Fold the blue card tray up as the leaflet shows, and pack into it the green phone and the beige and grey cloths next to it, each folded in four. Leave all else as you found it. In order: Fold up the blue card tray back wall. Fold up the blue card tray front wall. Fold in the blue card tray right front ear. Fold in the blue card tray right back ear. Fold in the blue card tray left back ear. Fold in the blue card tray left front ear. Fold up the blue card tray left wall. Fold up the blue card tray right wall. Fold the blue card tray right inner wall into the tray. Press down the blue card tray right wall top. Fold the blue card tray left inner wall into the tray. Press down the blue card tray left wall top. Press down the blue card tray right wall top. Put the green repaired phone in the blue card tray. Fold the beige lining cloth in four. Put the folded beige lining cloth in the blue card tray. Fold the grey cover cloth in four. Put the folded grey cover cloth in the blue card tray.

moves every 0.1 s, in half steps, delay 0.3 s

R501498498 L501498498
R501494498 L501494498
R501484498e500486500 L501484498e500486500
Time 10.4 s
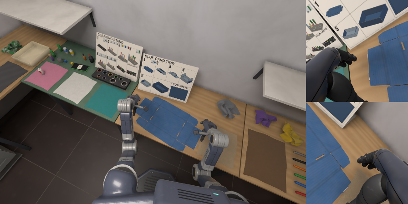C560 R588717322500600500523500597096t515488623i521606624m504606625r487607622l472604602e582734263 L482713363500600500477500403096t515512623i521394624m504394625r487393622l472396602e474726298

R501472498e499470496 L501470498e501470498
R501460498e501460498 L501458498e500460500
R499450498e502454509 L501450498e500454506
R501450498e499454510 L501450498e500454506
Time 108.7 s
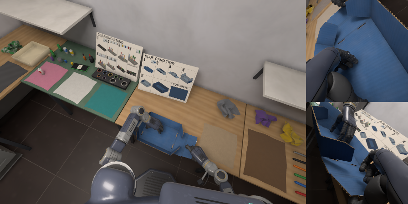C560 R568740296471586542450449570029t516516607i516577607m506543574r490540566l479539560e607692185 L512747334502600501406501533086t515504625i522403626m505404625r487402621l472402606e453701279

R484466518507490506500t499501499 L498536499
R481468515505490506500t499502499 Lt500488501m499501501
R481474515503490503500 Lt500489501i500503500
R481478513501494502500e512504516 Lt500488501i500504500
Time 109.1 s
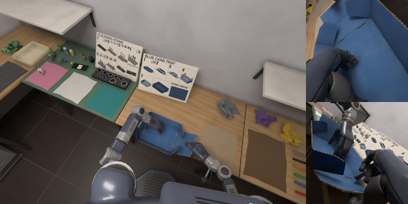C560 R566733299464583543447444563029t516516607i516577607m506543574r490540566l479539560e608693188 L512747334501600501405501533086t515505624i521404626m505405624r487402621l472402606e453701280

R484482512
R489488509500500500500 Lt500490501i500503500m499500501
Lt500492501
Rt500500499 Lt500493501i500502500
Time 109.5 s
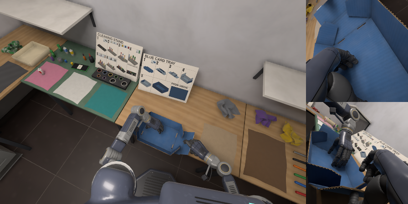C560 R562726301459580543445441559028t515518606i516577607m506543574r490540566l479539560e609695192 L512747334501600501405501533086t515505624i521404625m505405624r487402621l472402606e453701280

Rt501500500 Lt500494501m499499502
Rt501499500 Lt500495501i500501501
hold
Lt500496501
R498504506
L496536499499500504500
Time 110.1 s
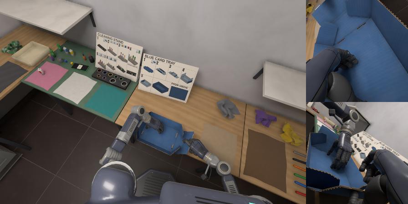C560 R561726302459580543445440558028t516517607i516577607m506543574r490540566l479539560e609695192 L512747334501600501405501533086t515506624i521404626m505405624r487402621l472402606e453701280

Lm499498501
hold
hold
Ri500501501
Rt501499504i500504507m500500506r500500501
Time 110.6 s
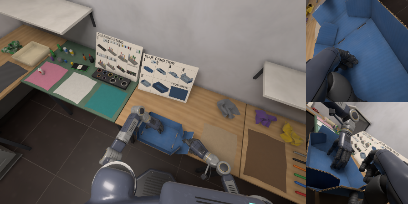C560 R561726302459580543445440558028t516517607i516577608m506543574r490540566l479539560e609695192 L512747334501600501405501533086t515506624i521404626m505405624r487402621l472402606e453701280

Rt500491512i500513515m499505523r500499515l501498506
Rt498481517i502523516m498528544r498515543l500502528
Rt499476512i504521509m498551544r497543553l497527546
Rt499482504i505511502m499557526r496567538l493556539
Rt500491500i503505499m500533507r499548514l493562514
Rt502496500m500518500r500528499
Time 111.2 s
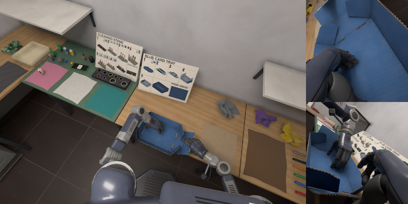C560 R561726302459580543445440558072t515498623i518601625m504567618r488552608l479541589e609695192 L512747334501600501405501533086t515505624i521404626m505405624r487402621l472402606e453701280

Rt502497500r501510498l500513495
Rl500506497
hold
R492506506501500502500
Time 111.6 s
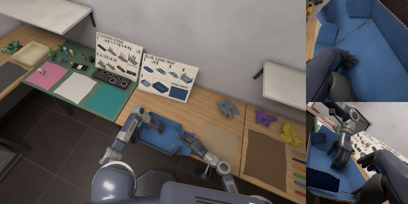C560 R561726302459580543445440558096t515487623i521604625m504605626r487605622l472601604e609695192 L512747334501600501405501533086t515505624i521404626m505405624r487402621l472402606e453701280

R487510509507500506500
R479516515510500509500t500501500
R471520520513500512500
R468520524513500512500t500502501 Lt500497501
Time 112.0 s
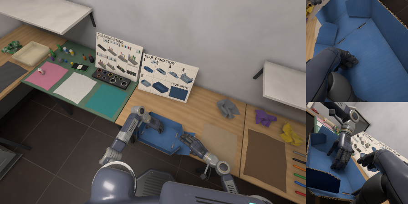C560 R560726302458579544446439557096t516486622i521605625m504607626r487607622l472604602e609696192 L512747334501600501405501533086t515505624i521404626m505405624r487402621l472402606e453701280

R467516526508500509500t500502501
R473512521505500506500t500503501
R480506519 Lt500496500
R485496516t500502500 Lt500495501i500501500
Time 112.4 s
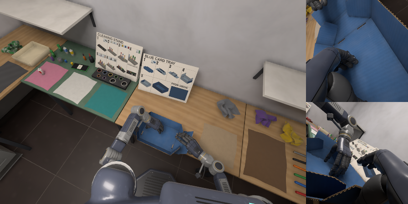C560 R553730307451570551452429551096t516487623i521605625m504607626r487607622l472604602e599701195 L512747334501600501405501533086t515505624i521404626m504405624r487402621l472402606e453701280

R489490516 Lt500494501m500499501
R488488519497498497500e510504516 Lt500495501
R483488522495496494500t499501500e512506522
R481490521493496494500 Lt500496500
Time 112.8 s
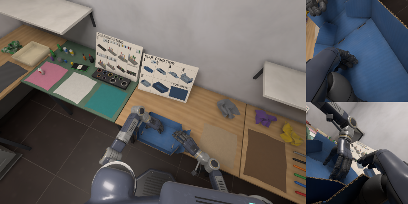C560 R550729310450569552452428550096t516489623i521605625m504607626r487607622l472604602e598703198 L512747334501600501405501533086t515505624i521403626m505405624r487402621l472402606e453701280

R481494521493498494500t499503501 Li500501500
R482496520493498494500t499504501
R482496518493498494500 Lt500496501m499498501
R483498516495500494500t499506501
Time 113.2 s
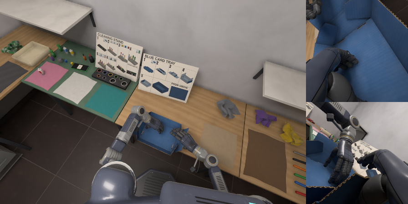C560 R546727313452573548448432552096t516488622i521605625m504607626r487607622l472604602e599704203 L512747334501600501405501533087t515506624i521403625m505405624r487402621l472402606e453701280

R485500514497502497500 Li500501500
R488500511 Lt500497501
R489500507
hold
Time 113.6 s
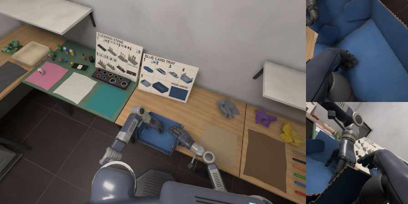C560 R543727316455577545445436554096t515489623i521605625m504607626r487607622l472604602e598706207 L512747334501600501405501533087t515506624i521403625m505405624r487402621l472402606e453701280

hold
hold
hold
hold
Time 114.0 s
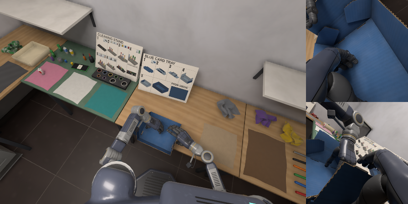C560 R542726316455577545445436554096t515489623i521605625m504607626r487607622l472604602e597706207 L512747334501600501405501533087t515506624i521403625m505405624r487402621l472402606e453701280

hold
Rt501504501
hold
hold
hold
Rt501504501
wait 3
R502502501
R509502497501500502500
R519500493e516492488
R526500491e519490487
R540498485500498500500t501503501
R555496477t501502500
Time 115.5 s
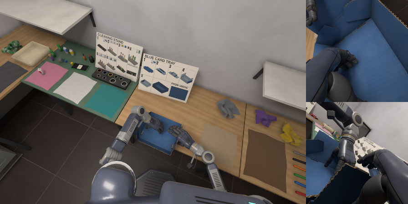C560 R544726315454576546446435554096t515490623i521605625m504607626r487607622l472604602e599705206 L512747334501600501405501533087t515506624i521403625m505405624r487402621l472402606e453701280

R568498468t501500500
R574500464500500500500t500500501i500498501m500496500r500496500l500497502e517476457
R576500464t499499501e512478460
R576500464501500502500t499508501i500496501r500496500e505480464
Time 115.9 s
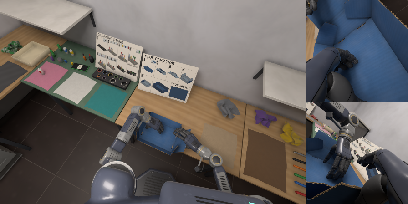C560 R556725310454576546446435553096t516492623i521605625m504607626r487607622l472605602e602702199 L512747334501600501405501533087t515506624i521403625m505405624r487402621l472402606e453701280

R574500462503500505500t499507500i500495500m500491499r500495500l500496502e502482467
R572502463t500509500i501492500m500492500r500491500l500493503
R559518472503500503500t500511500i501489500m500489500r500488500l500491504
R541534483505500506500t500512500i500489500m500488500r500488500
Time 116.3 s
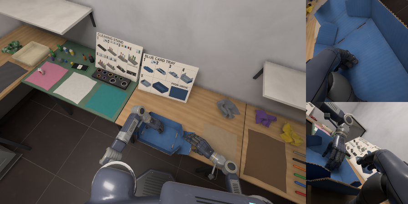C560 R571725302453575547447433552092t515495625i520601626m504603626r488603622l472601604e604698193 L512747334501600501405501533087t515506624i521403625m505405624r487402621l472402606e453701280

R515536498505500506500t500512500i500489500m500488500r500488500l501490502
R491532510t500505500i500489500m500488500r500489500l501491501
R470522518499498502500t500504500i500496500m500495500r500495500l500493501e498508514
R460514521498496499500t500503500i500496500m500496500r500496500l500495500
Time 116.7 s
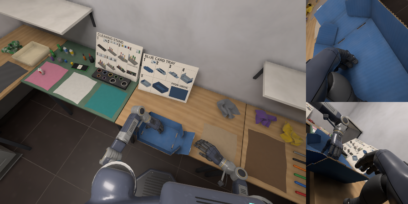C560 R582729296450571550450430550065t515508625i521588626m504588625r488589622l472592608e602697189 L512747334501600501405501533087t515506624i521403625m505405624r487402621l472402606e453701280

R459502525498492499500t500508499i500497499l500497500
R458492527500490500500t501519497i500490499m500495499
R456490527502490501500t502526494i500486498m500492498
R457488525501488502500t500494501i500502501m500501500e504512528
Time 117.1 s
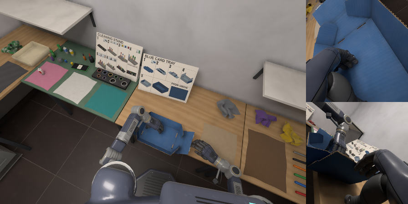C560 R576733299448570549449429548051t515514624i521580626m504580625r488581622l473582609e600699192 L512747334501600501405501533087t515506624i521403625m505405624r487402621l472402606e453701280

R460486523501488502500i500507501
R462488522500490500500t499482503m500507501
R464490523500492500500m500505501
R465492521501492502500
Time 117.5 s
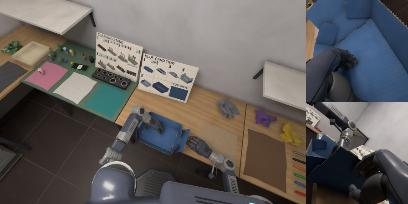C560 R567730304443569545446428543032t516527623i521573625m504575624r488580622l473581609e601702198 L512747334501600501405501533087t515506624i521403625m505405624r487402621l472402606e453701280

R467498519501492502500
R470502518500490500500m500499500e492510527
R472504517500490500500m500498500e492510527
R474506517500492500500i500502500e486512527
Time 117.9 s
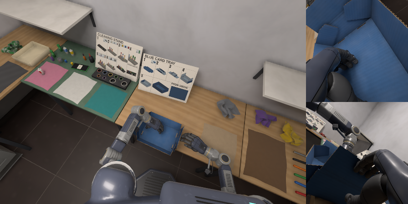C560 R558728308439568541444427538050t515515624i521578625m504581626r488580622l473581609e598705206 L512747334501600501405501533087t515506624i521403625m505405624r487402621l472402606e453701280

R478508518500492500500e481512530
R480508519500492500500m500499500
R480510517500494500500
R483512516499496498500
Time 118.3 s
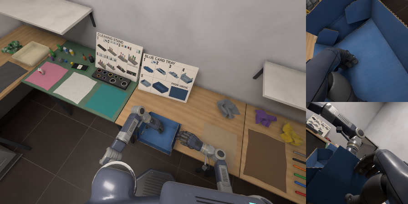C560 R553729311436568537441426533049t515515624i521578625m504579626r488580622l473581609e595708212 L512747334501600501405501533087t515506624i521403625m505405624r487402621l472402606e453701280

R488510511499498498500i500503500e470508516
Re460508509
Re460506507
Re464504508
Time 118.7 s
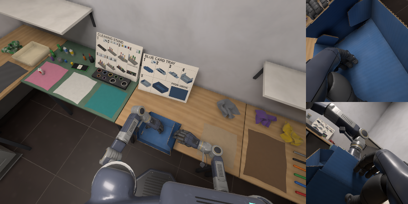C560 R549730313435568534440426531049t515515624i521578625m504579626r488580622l473581609e590710216 L512747334501600501405501533087t515506624i521403625m505405624r487402621l472402606e453701280

hold
R496502505496498493500e469504512
R491502508489496480500
R488504511485498473500
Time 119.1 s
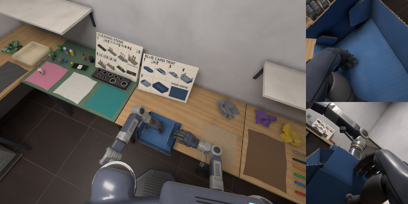C560 R549730313435568534440426531049t515515624i521579625m504579626r488580622l473581609e583710218 L512747334501600501405501533087t515506624i521403625m505405624r487402621l472402606e453701280

R489506509485500468500i500500501
R491508508484500470500
R491508508485500473500
R492508506487500473500i500496500
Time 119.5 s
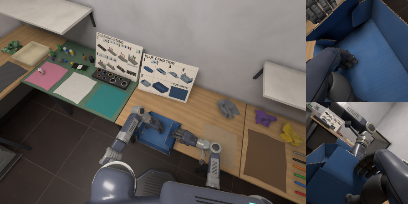C560 R548731314447581527428441536051t515515624i521582625m504579626r488580622l473581609e575711222 L512747334501600501405501533087t515506624i521403625m505405624r487402621l472402606e453701280

R494508507489500476500i500495500
R496508505493500483500i500494499
R499508504
Ri500495499m500500499
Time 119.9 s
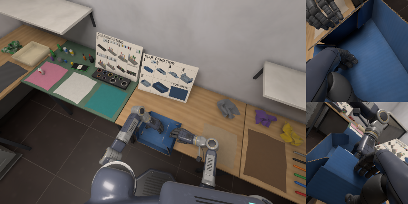C560 R547732314461590519419457540051t515515624i521582626m504579626r488580622l473581609e570711226 L512747334501600501405501533087t515506624i521403625m505405624r487402621l472402606e453701280

hold
Rm500499500
L496528501
L496518501
Ri500499500 L494508500
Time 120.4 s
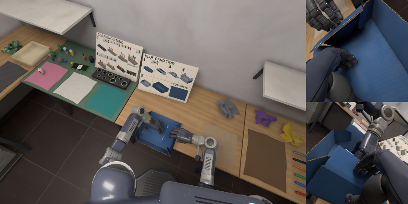C560 R546732314465592518417461541049t515515624i521578625m504579625r488580622l473581609e568711227 L512747334501600501405501533087t515506624i521403625m505405624r487402621l472402606e453701280

Ri500499501 L494498500
L494488500499496502500
L494480505500490500500
L495470509499484496500
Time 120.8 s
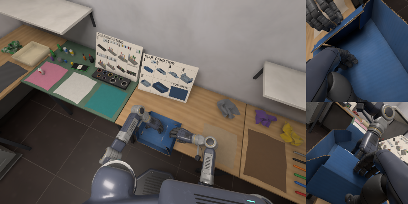C560 R546732314465592517417461541049t515515624i521578625m504579625r488580622l473581609e568711227 L511747334500600500406500533085t515503625i521404625m504403624r487402621l472402606e453701280

Ri499499500 L494462513497478495500i500499500
L497462518498474493500t500501500m500499500
L502472520500470494500
L509480519500466492500t500503500i500498500m500498500r500498500l500498499
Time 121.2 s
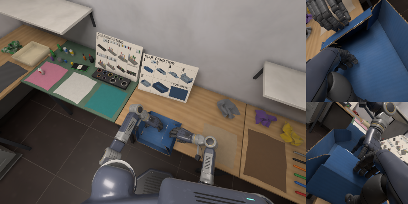C560 R546732315466592517417462541049t515515624i521579626m504579625r488580622l473581609e568711227 L510742336502600499403502524085t515503625i521404625m504403625r487402621l472402606e452702279

L517486520500466492500t500501500i500499500m500499500r500499500l500499500
L521490519502466492500t500503500i500496501m500497501r500496500l500497499
L526492518502466492500t500501500i500498500m500499500r500499500l500499500
Ri500499499 L526494518502466492500t500504499i500497500m500496500r500496500l500497498
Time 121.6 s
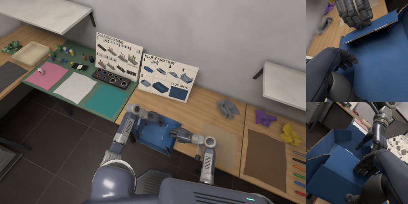C560 R546732315466592517417462541049t515515624i521579626m504579625r488580622l473581609e568711227 L511736341508600500400508500088t515505625i521402625m504402625r487401621l472401605e453703276

L526496516502466492500t500501500m500498500r500498500l500499499
L524498516502466492500t500503499i500497500m500497500r500497500l500497498
L518500516502466494500t501500500i499500500m501500500r500499500l500497499
L514504517503466497500t500502500i500499500m500498500r500498500l499495498
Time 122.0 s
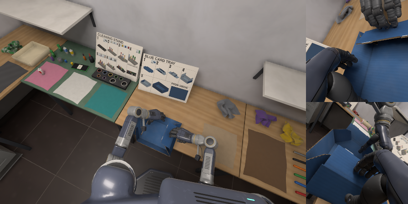C560 R546732315466592517417462541049t515515624i521579625m504579625r488580622l473581609e568711227 L517734345513599504404514474094t515508624i521398625m504399625r487398621l472401605e456705272

L512506516503466497500t500501500i499500500m500499500r501500500l499497499
L512508516503466497500t500501500i500497499m500498500r500499500l500498499
L511510514503466497500
L507516506502472499500
